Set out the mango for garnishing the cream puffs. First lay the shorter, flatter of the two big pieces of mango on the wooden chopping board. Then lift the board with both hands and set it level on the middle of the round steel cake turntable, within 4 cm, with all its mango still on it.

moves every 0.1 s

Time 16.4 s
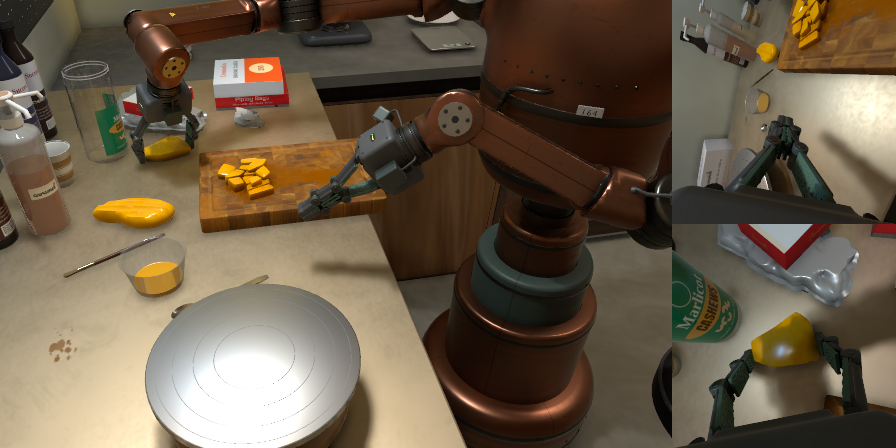C536 R403648523477591534582500557099e476585566 L487625433420560500559580512000e622618421

R500487500
R500475499500497500496
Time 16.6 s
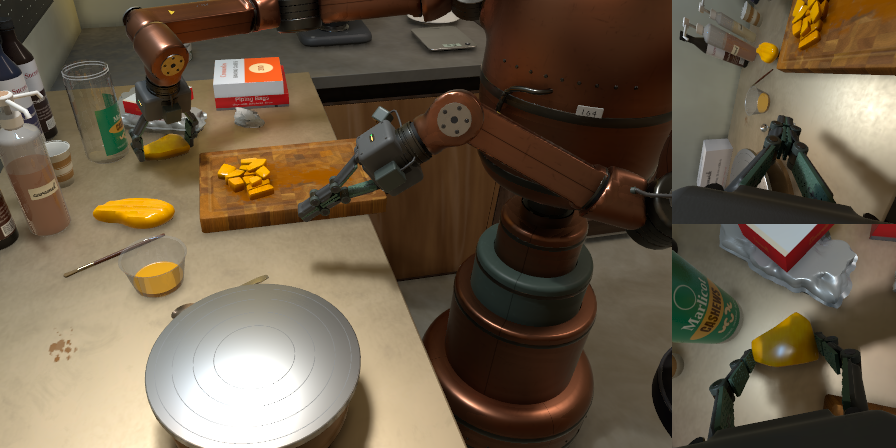C536 R403646523477591533582500557099e476584566 L486625433420560500559580512000e622618421

R501465499500494500500
R502456499500488500500
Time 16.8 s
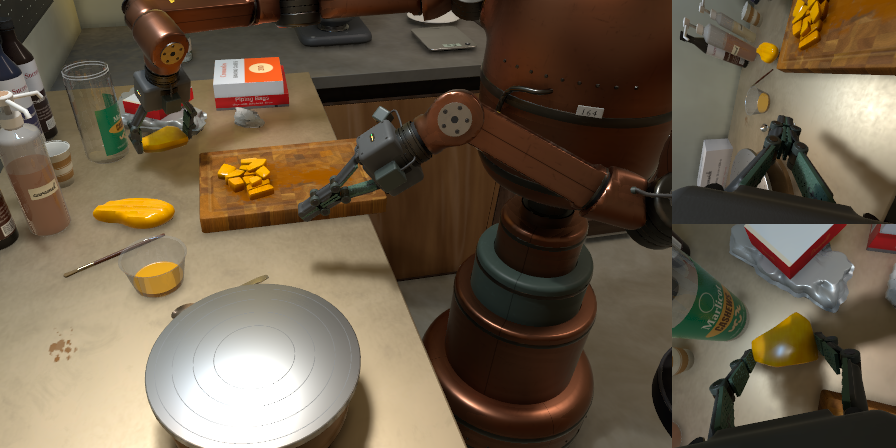C536 R403640523476591532580500560099e476582567 L487625433420560500559580512000e622618421

R504452499500484500500
R512456496500480500500
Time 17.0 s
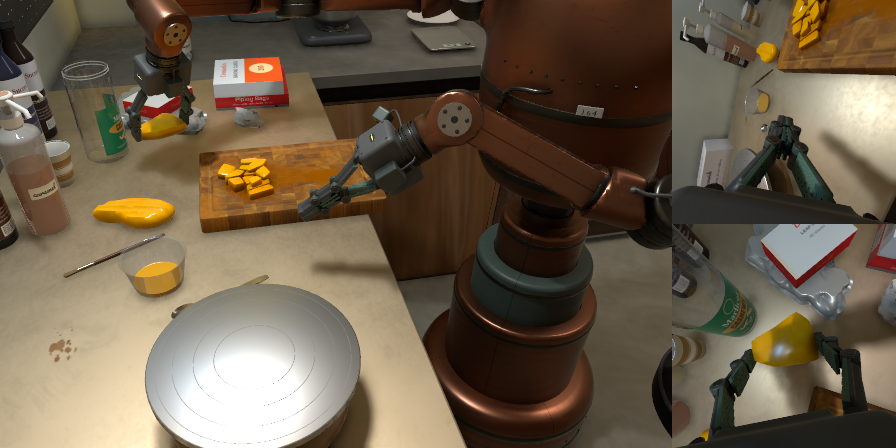C536 R404632522472591529573500568099e476578570 L487625433420560500559580512000e622618421

R522464492500478500500
R535478486500478500500
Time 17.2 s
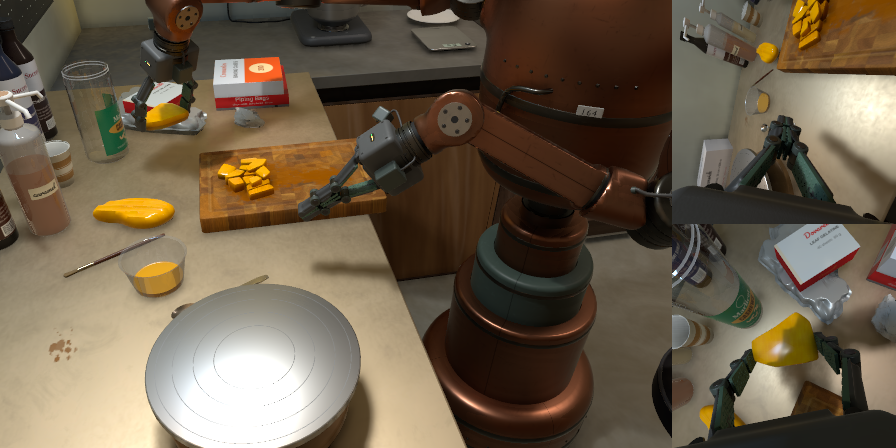C536 R407626521468591525563501578099e477574575 L487625433420560500559580512000e622618421

R544489482500478499500
R552497479500478499500
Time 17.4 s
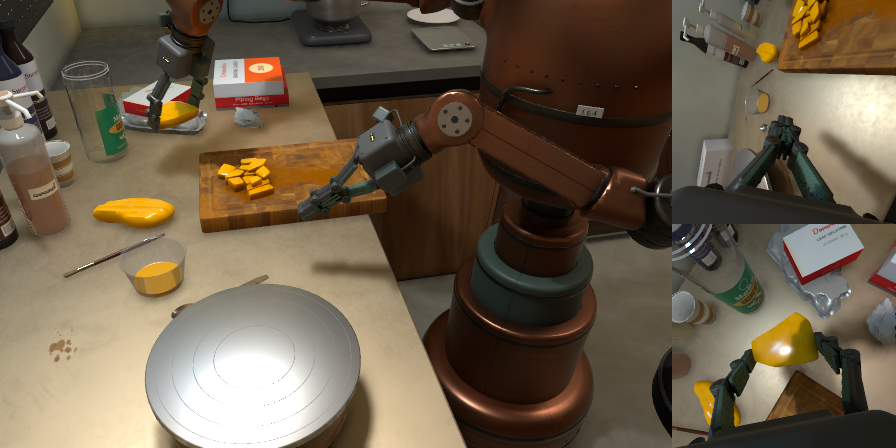C536 R415624518465591521552501585099e478572580 L487625433420560500559580512000e622618421

R555500478500477499500e507494522
R556501478500478499500
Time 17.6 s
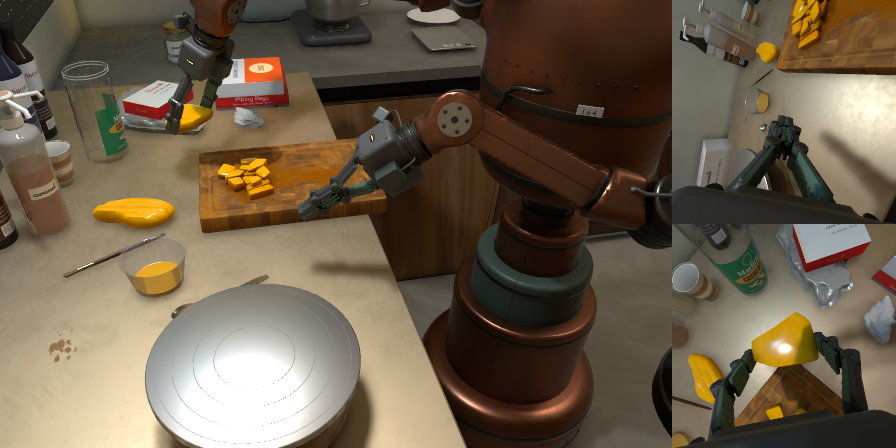C536 R424624514462591516540500592099e479570584 L487625433420560500559580512000e622618421

R556501478500478499500
R555501478500478499500
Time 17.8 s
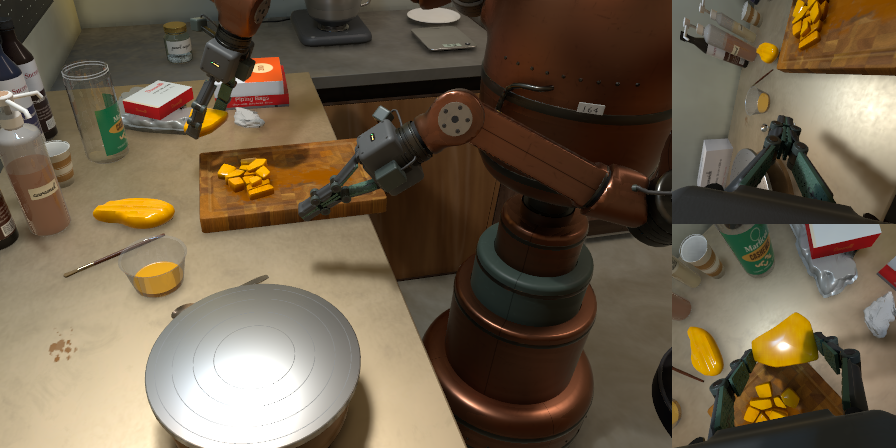C536 R434624510460591511528500596099e480569587 L487625433420560500559580512000e622617421

R555501477500477499500
R556501477500477499500
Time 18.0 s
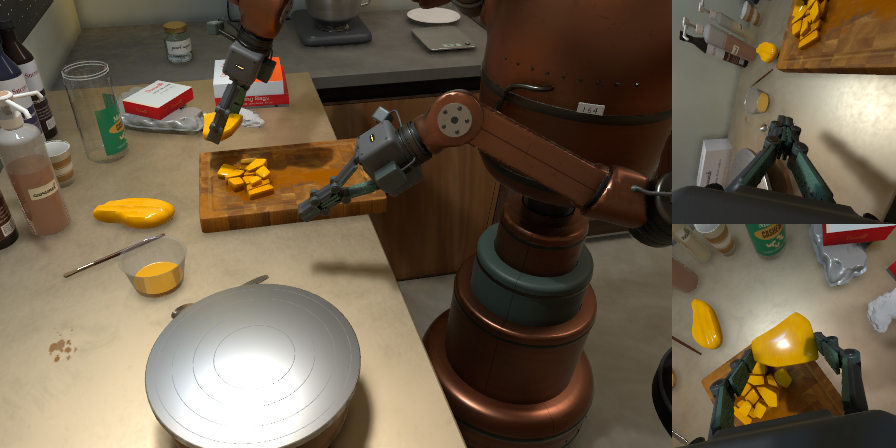C536 R443625506459591506514500599099e481568589 L487625433420560500559580512000e622617421

R556500478500478499500
R556501478500478499500
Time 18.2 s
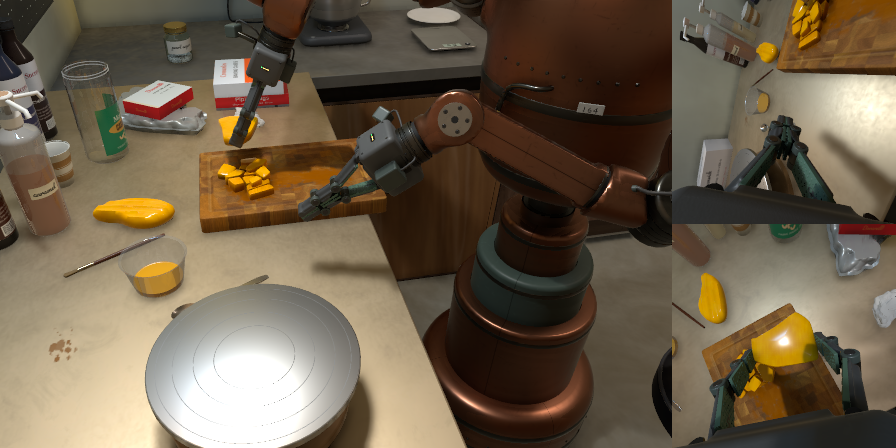C536 R453625503459591501501500600099e481568589 L487625433420560500559580512000e622617421

R555501478500478499500
R555501478500478499500
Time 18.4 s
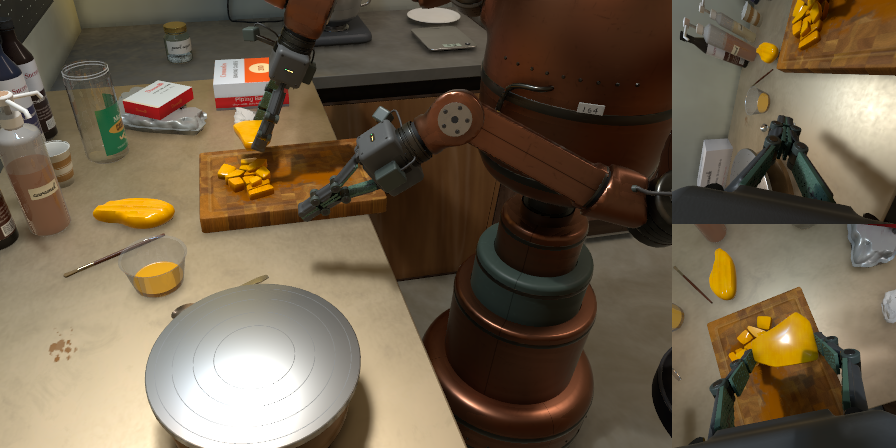C536 R462625499459591495488500599099e481568589 L487625433420560500559580512000e622617421

R553500479500478499500
R547500481500481499500
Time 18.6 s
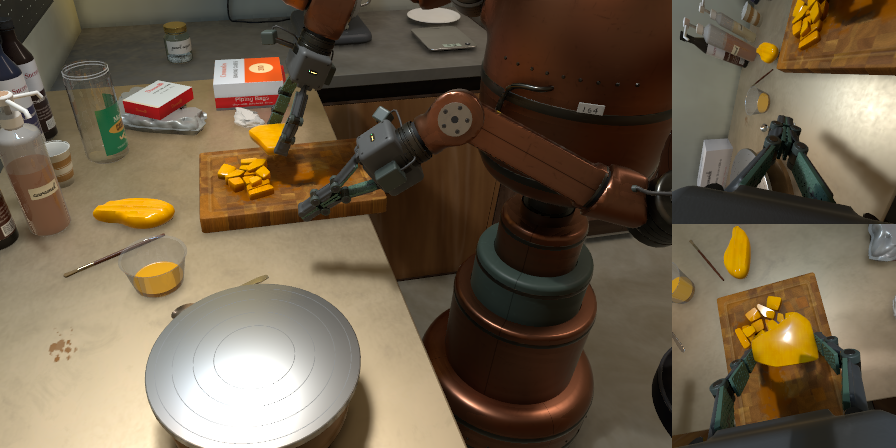C536 R471625496460591490475500597099e480570588 L487625433420560500559580512000e622617421

R540500483500484499500
R529500488500488499500
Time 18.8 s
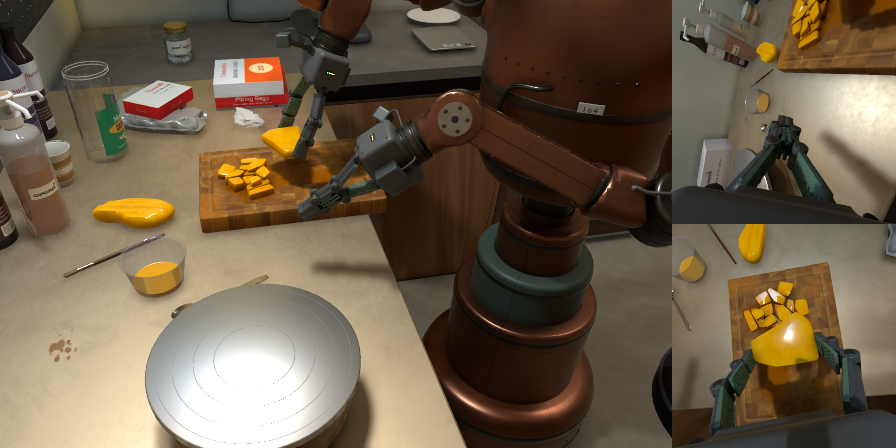C536 R478625493462591487466500594099e480571585 L487625433420560500559580512000e622617421

R520499492500491500500
R511499496
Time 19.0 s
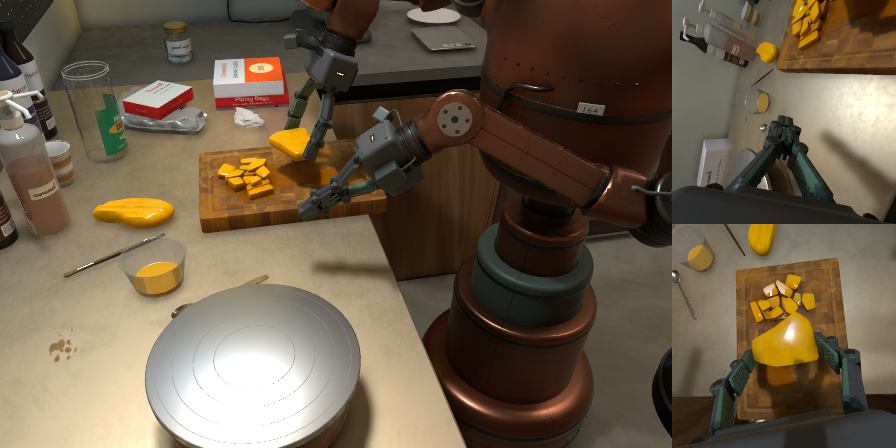C536 R481625491462591485462500592099e479572584 L487625433420560500559580512000e622617421

hold
hold
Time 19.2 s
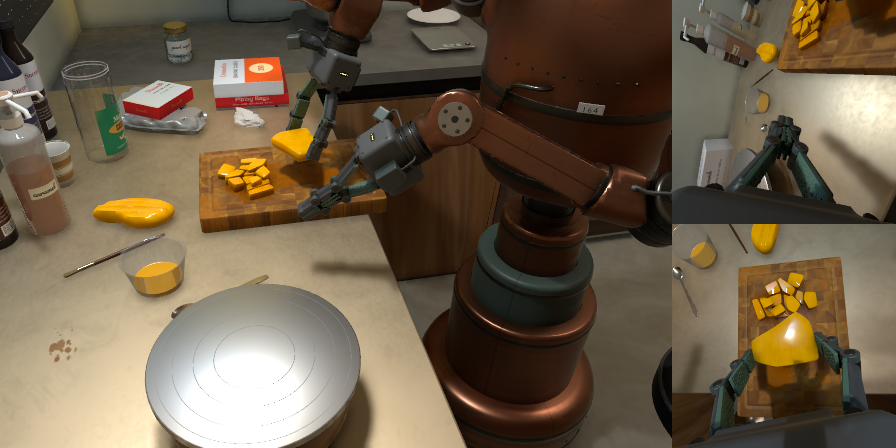C536 R481625491462591484461500592099e479573584 L487625433420560500559580512000e622617421

hold
R500509501
R500519501
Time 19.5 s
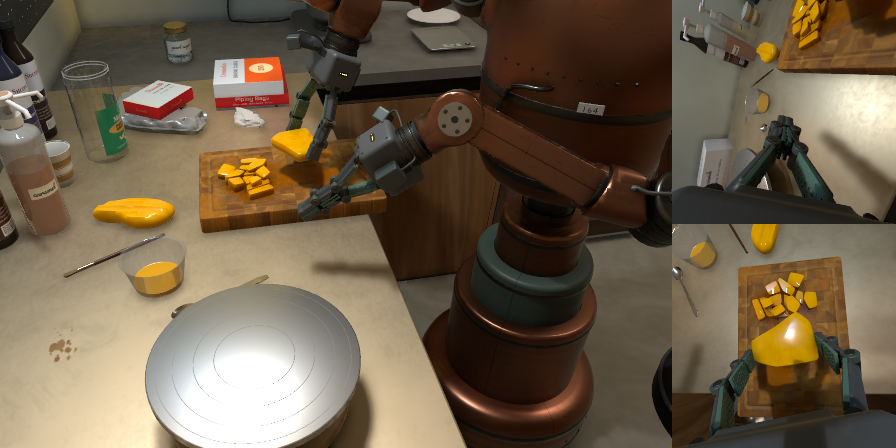C536 R481626491462591484461500592099e479573584 L487625433420560500559580512000e622617421

R501528501
R500531500
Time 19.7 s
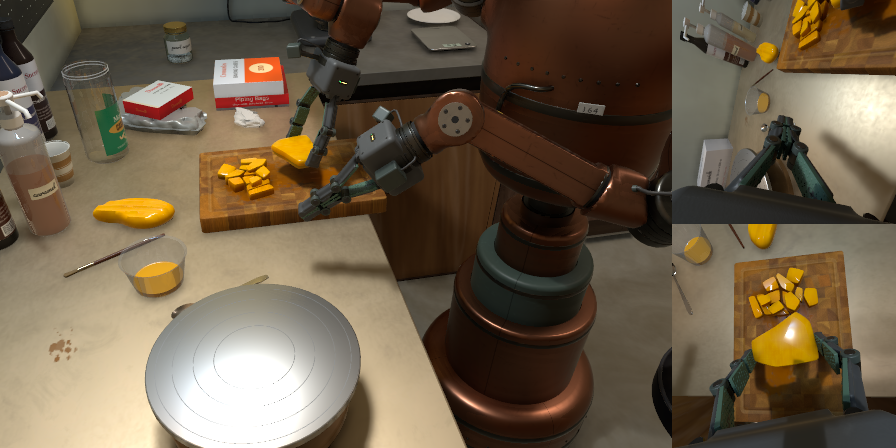C536 R481631491463591485461500592099e479575584 L487625433420560500559580512000e622617421

R501527500
R501522500
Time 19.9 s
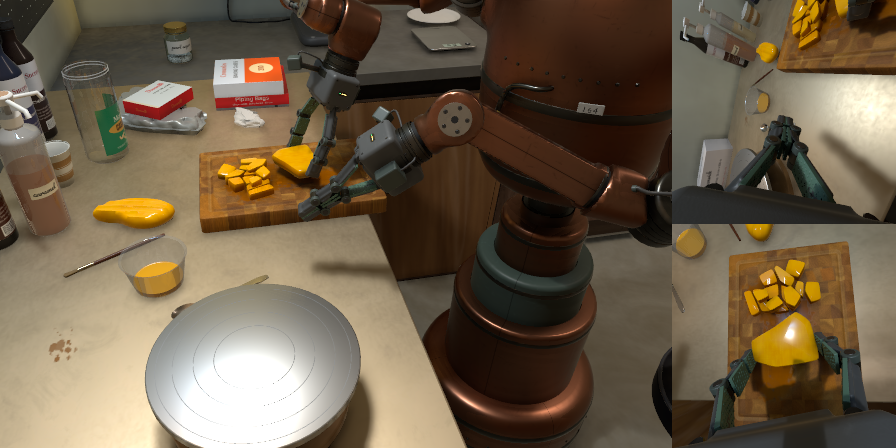C536 R481636491463591485461500592099e480578584 L487625433420560500559580512000e622617421

R501512500
hold
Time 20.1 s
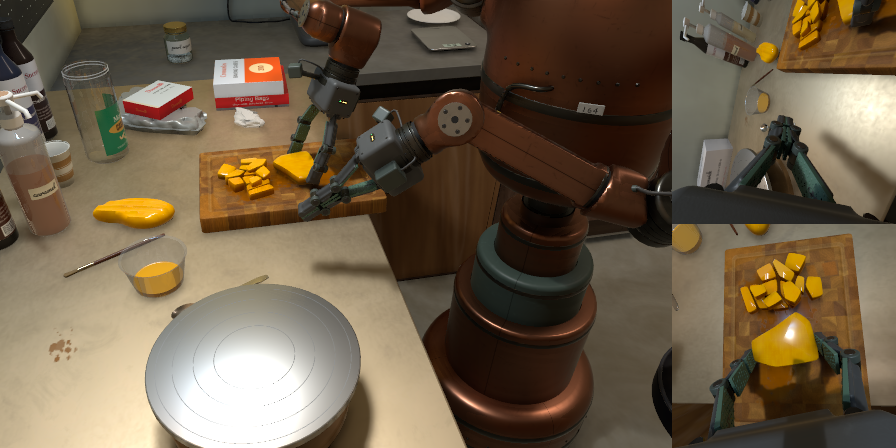C536 R481639491463591484461500592099e480579584 L487625433420560500559580512000e622617421

hold
R500501500500499500520
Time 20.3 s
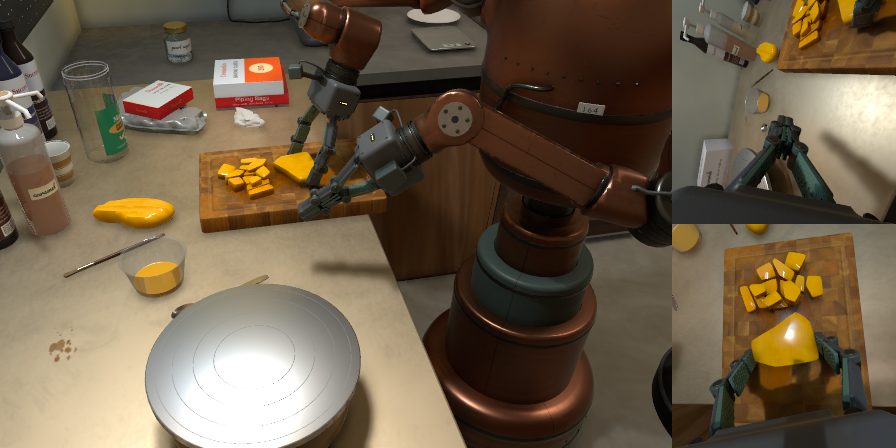C536 R481639491462591484461500592099e480579584 L487625433420560500559580512000e622617421

hold
hold
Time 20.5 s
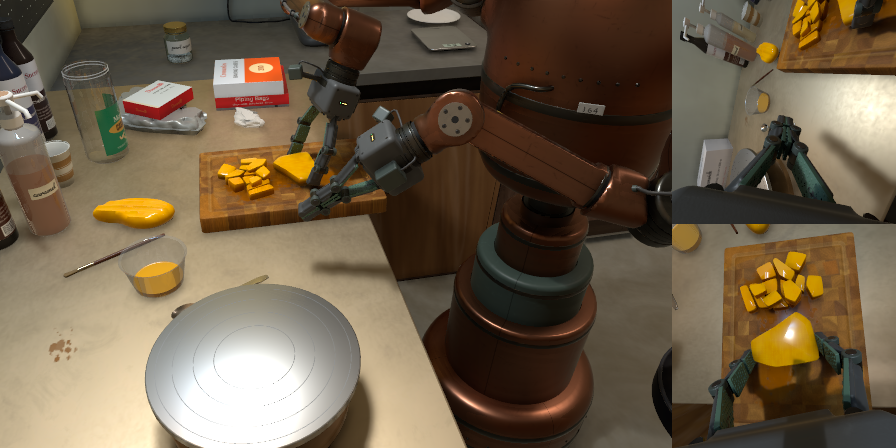C536 R481639491462591484460500592104e480579585 L487625433420560500559580512000e622617421

hold
R501499500
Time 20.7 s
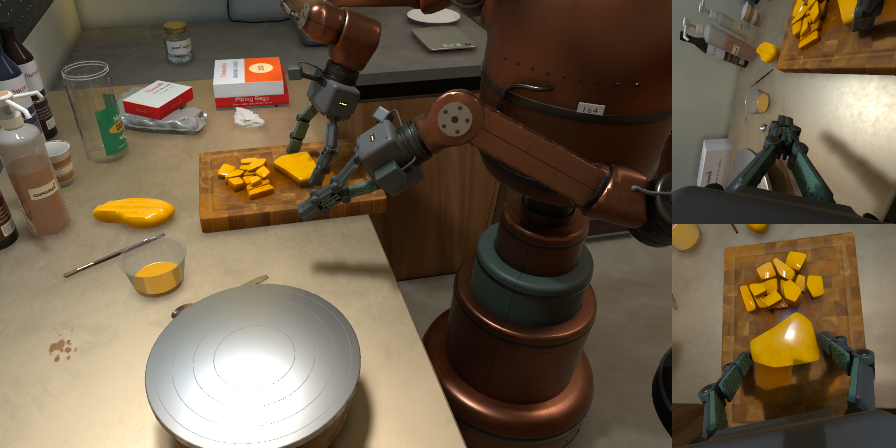C536 R481639491462591484460500592119e480579585 L487625433420560500559580512000e622617421

hold
R501498500
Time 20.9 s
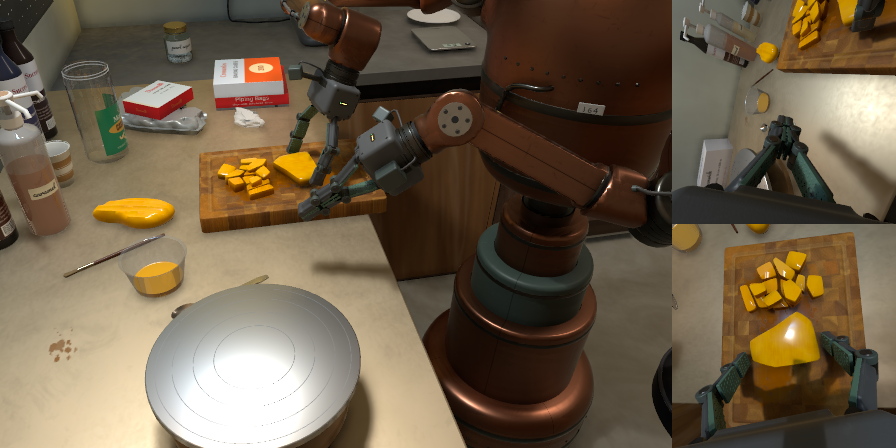C536 R481639491462591484460500592119e480579585 L487625433420560500559580512000e622617421

R501493500
R502486500
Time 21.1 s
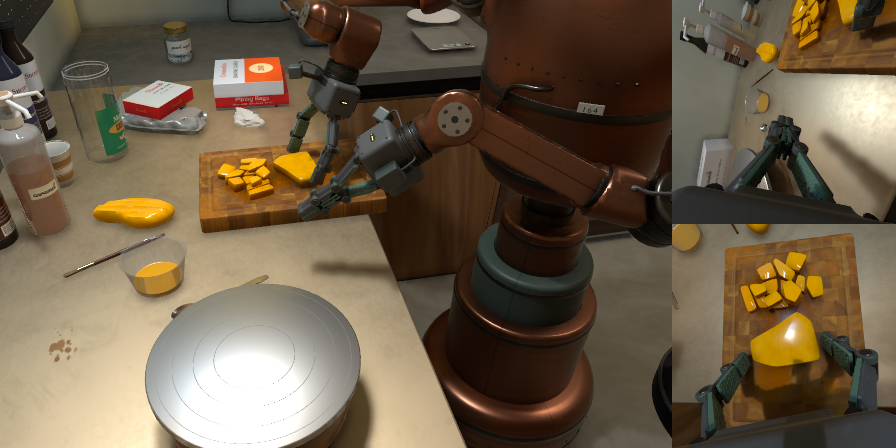C536 R482638491463591484460500592119e480579585 L487625433420560500559580512000e622617421

R503477501
R503471502
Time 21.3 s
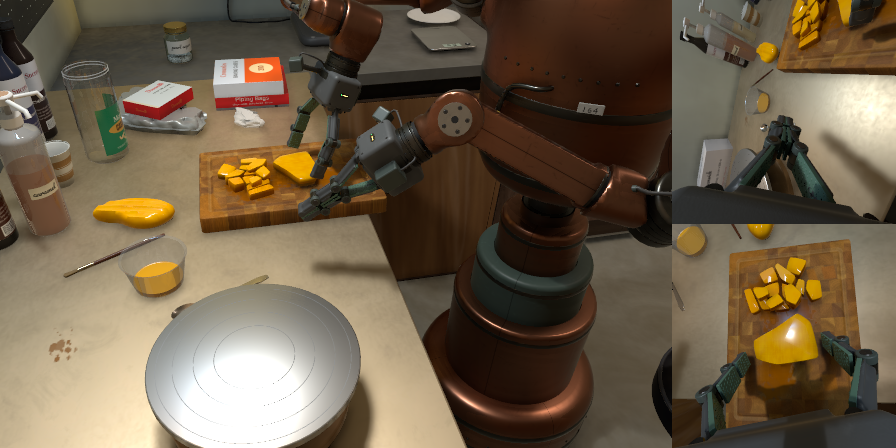C536 R482636491462591484460500592119e480577585 L487625433420560500559580512000e622617421

R503471502
R503475501
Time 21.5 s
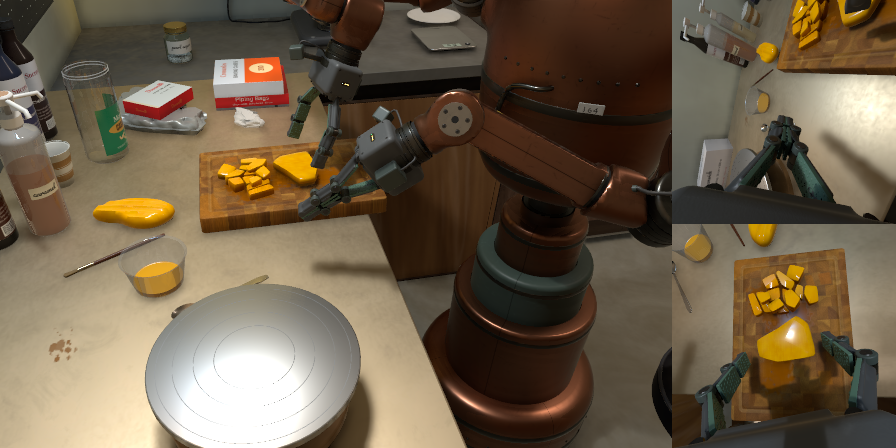C536 R482629492462591484460500592119e479574585 L487625433420560500559580512000e622617421

R502484500
R501492500
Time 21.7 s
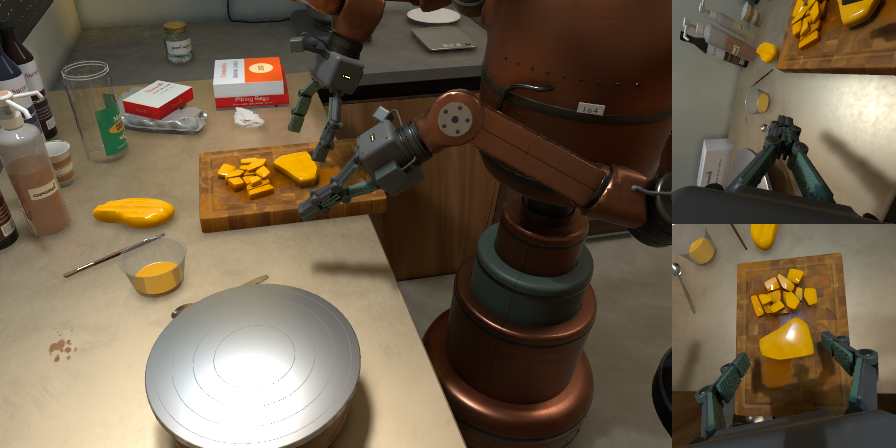C536 R483627492462591484460500592119e479573584 L487625433420560500559580512000e622617421

hold
hold
hold
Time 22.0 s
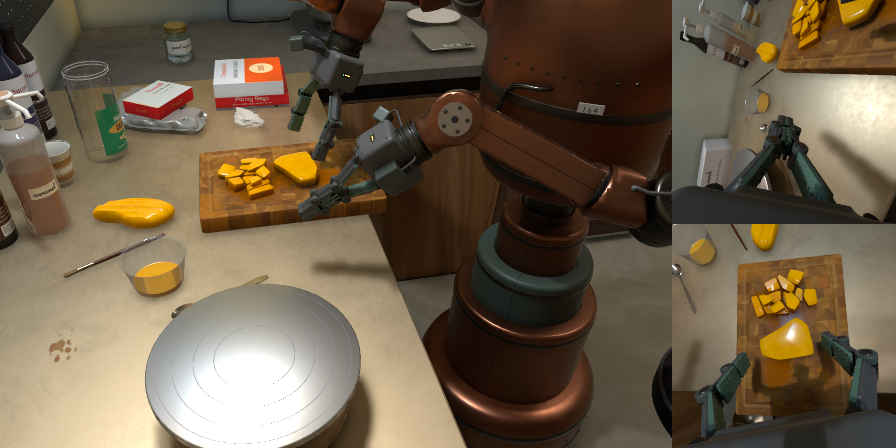C536 R483626492462591484460500592119e479573584 L487625433420560500559580512000e622617421

Re500506500
Re500519499
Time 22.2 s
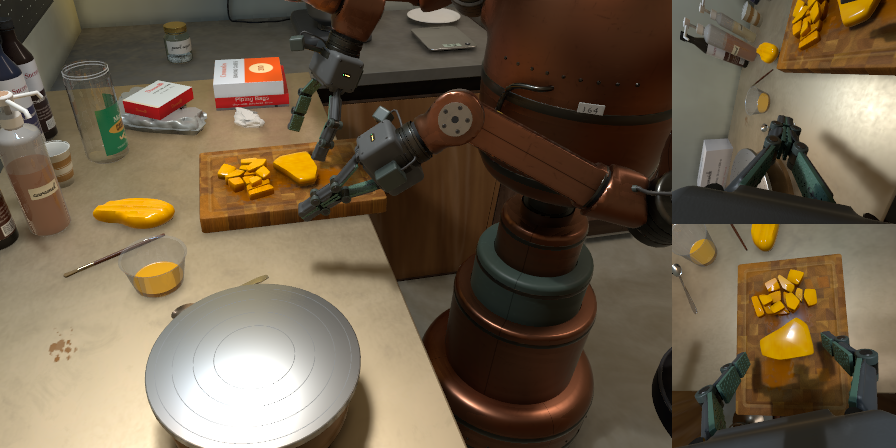C536 R483626492463591484460500592119e479573584 L487625433420560500559580512000e622617421

Re501532496
Re502541494
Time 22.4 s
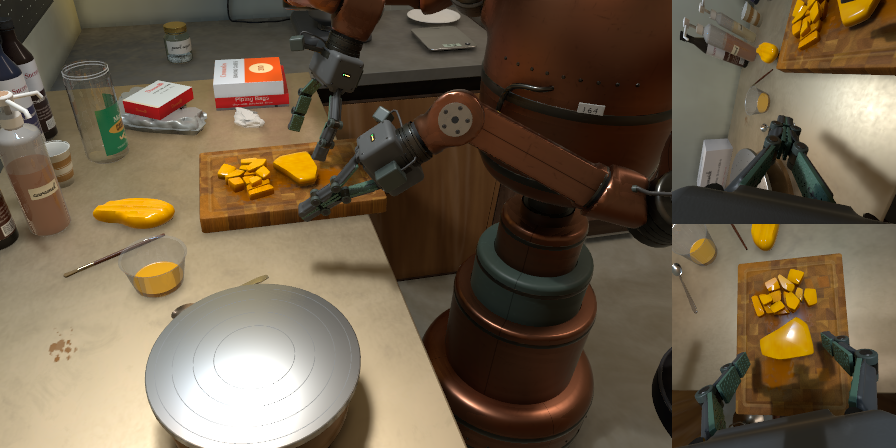C536 R483626492463591484460500592119e479578584 L487625433420560500559580512000e622618421

Re504545491
Re504541491
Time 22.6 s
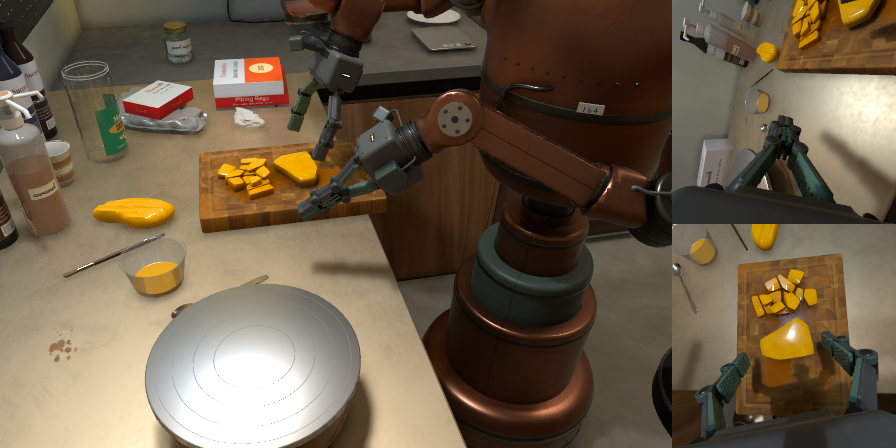C536 R483626492463591484460500592119e480585583 L487625433420560500559580512000e622617421

hold
hold
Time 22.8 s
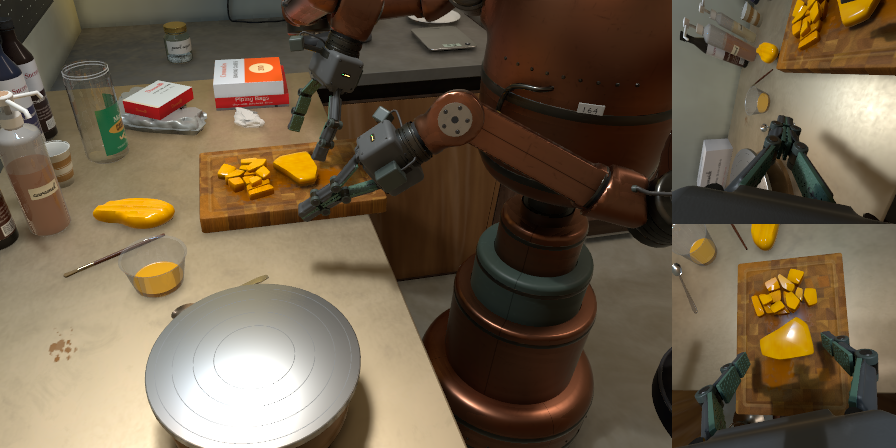C536 R483626492463591484460500592119e481591581 L487625433420560500559580512000e622618421

hold
hold
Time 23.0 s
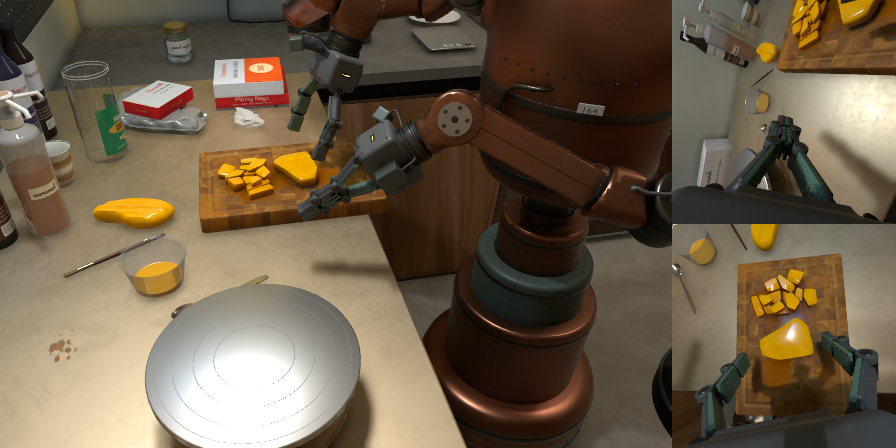C536 R483626492463591484460500592119e481592581 L487625433420560500559580512000e622618421

hold
R500500501500500500460
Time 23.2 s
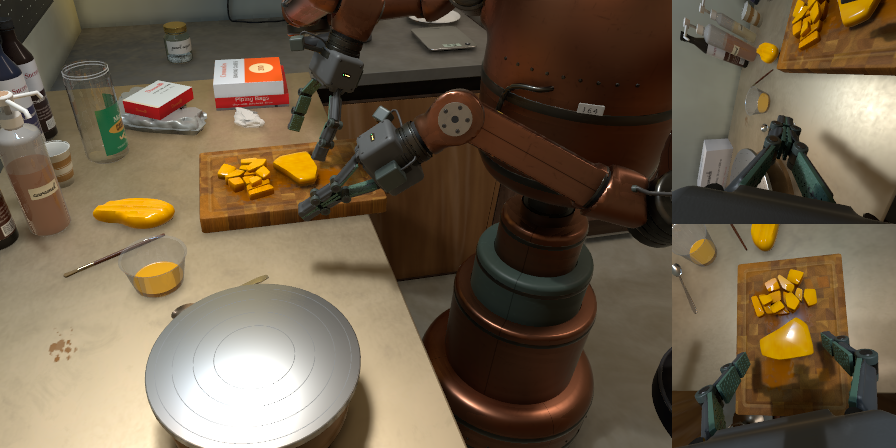C536 R483626492463591484460500592119e481592581 L487625433420560500559580512000e622617421

R498498505499497501460
R497496510499493502460e504484527
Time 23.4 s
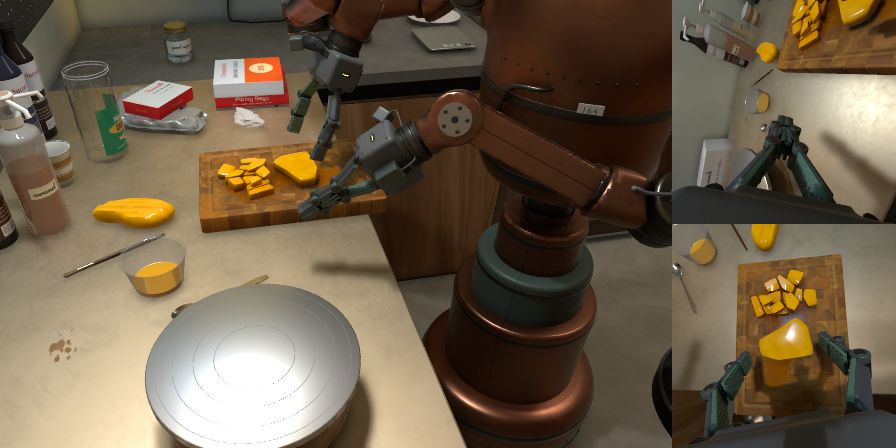C536 R482626493462591483459500591107e481591582 L487625433420560500559580512000e622618421

R494494516498487503460
R493492521498483504460
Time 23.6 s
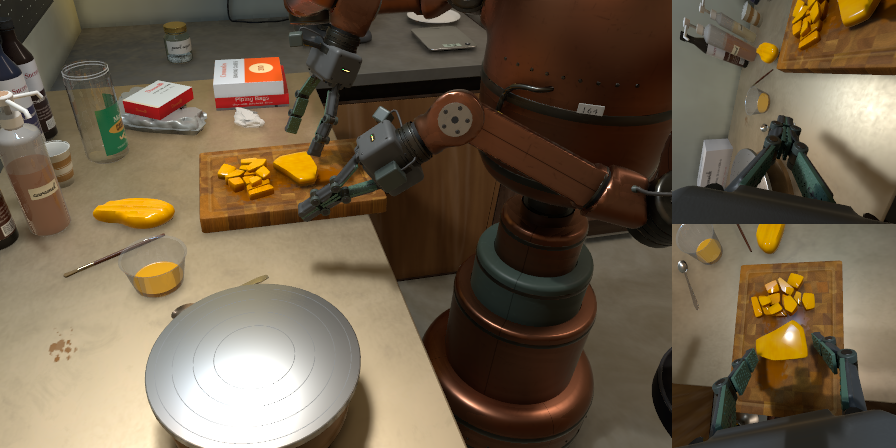C536 R481625495462590479452500588090e482588588 L487625433420560500559580512000e622618421

R491491524497480505460e524487557
R491490525497478505460e530500558
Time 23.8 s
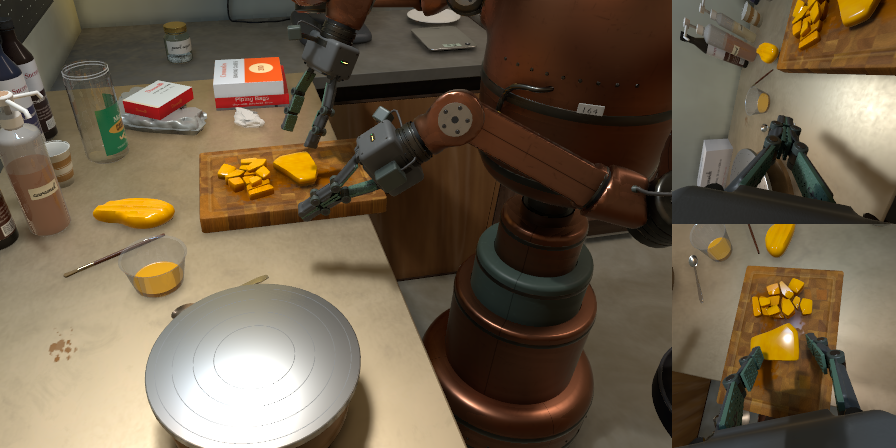C536 R480624500463589473441500581072e486584598 L487625433420560500559580512000e622618421

R490490526497478506468e534515554
R489491527497478506500 L500500501
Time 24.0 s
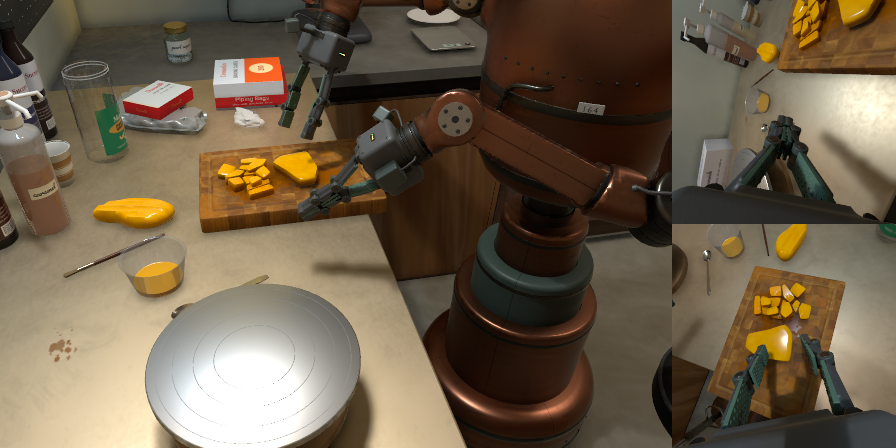C536 R478622504464587466431500572054e491586608 L487625433420560500559580512000e622617421

R489493528498478506500 L500502504
R488494528498478506500 L500502507
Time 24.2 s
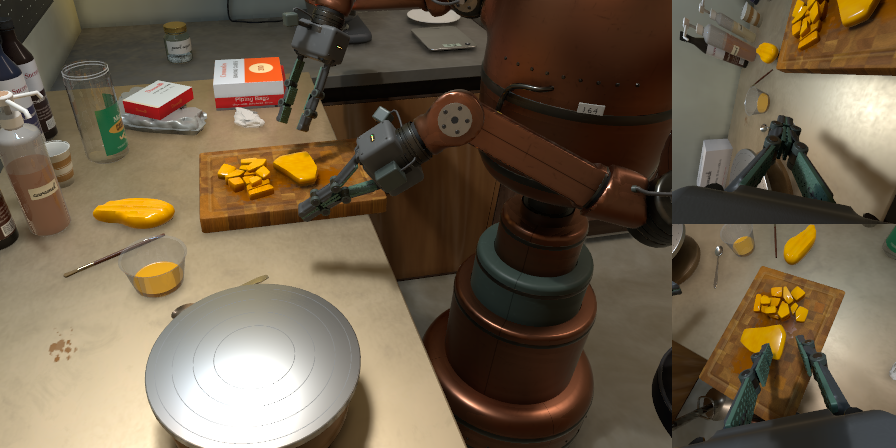C536 R476621509466585460422499562044e498591616 L487625434420560500559580512000e622618421

R488496528498478507500 L500503511
R488498528497479507500 L500505514
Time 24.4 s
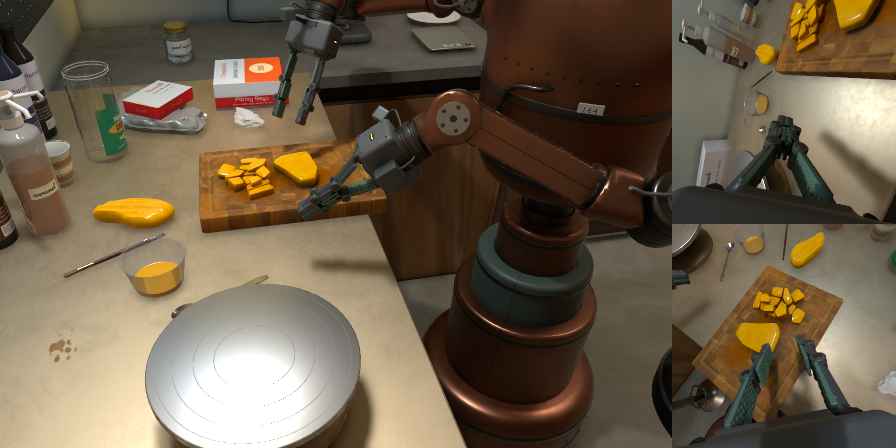C536 R474620512468584456416497554044e505597622 L487626435420560500559580512000e622618422

R489500528497478506500 L499507517
R489501528497478506500 L499508520
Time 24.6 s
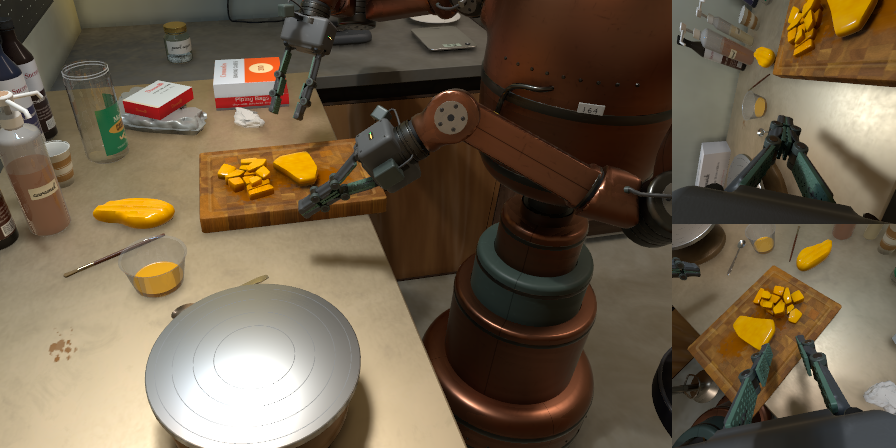C536 R472620518473581449409495540044e512602626 L486627438420560500559580512000e622620424

R489503527497478506500 L498508523
R490505526497478507500 L498509525
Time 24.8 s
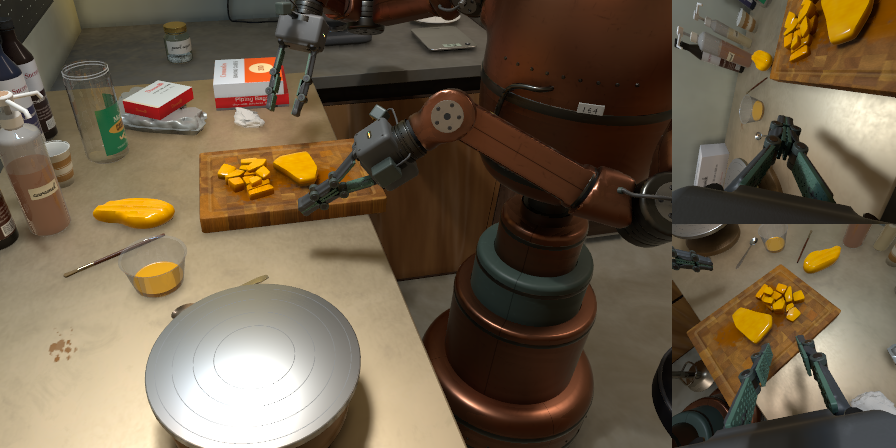C536 R470621523477579444404492528044e518606630 L486629443420560500559580512000e621621425

R492508522497478507500 L499509525
R493512518497478506500 L499509523
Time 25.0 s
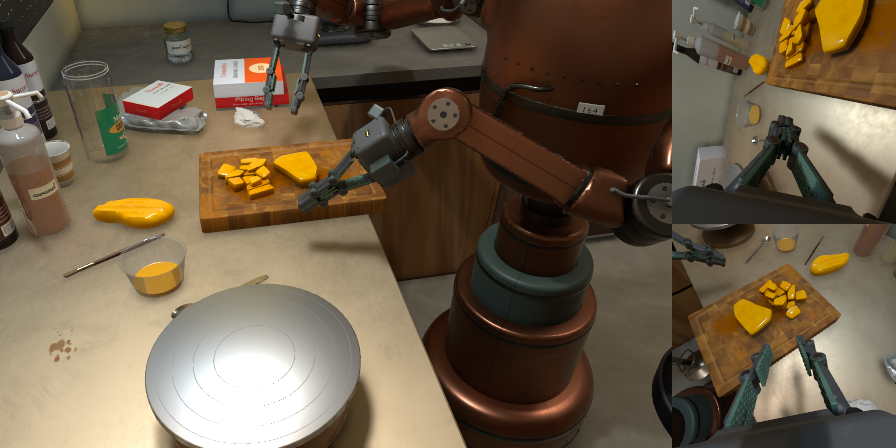C536 R469622527481577439402488515044e522609631 L486630447420560500559580512000e620623428

R495516514497478506500 L499508521e496506509
R497519511497478506500 L499507517e497504508
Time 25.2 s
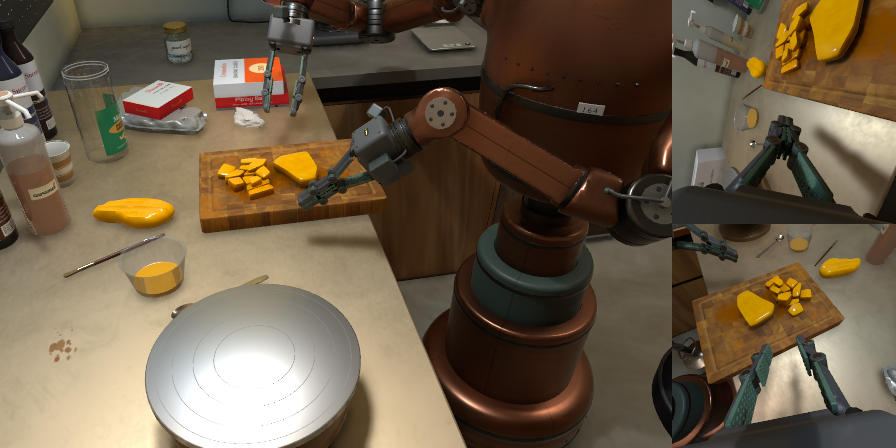C536 R468625529487576436401486503044e525612632 L485632450420560500559580512000e619624430

R498520507498480506500 L499505514e497503506
R499520504498483505500 L499503511e497503506
